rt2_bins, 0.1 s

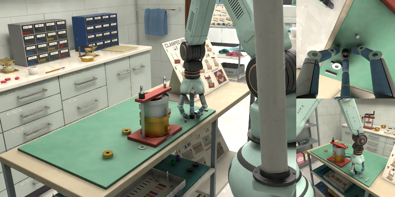R 337 -191 27, 0 0 -100, 100 1 0, 32, tips 0 -24 147, 21 12 147, -21 12 146. Base. Camera -246 839 499, 58 -75 -32, -80 -60 -4

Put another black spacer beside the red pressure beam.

0 128 128 128 128 128 128 199 128 130 128 127 127 128 129 128 128 128 128 128
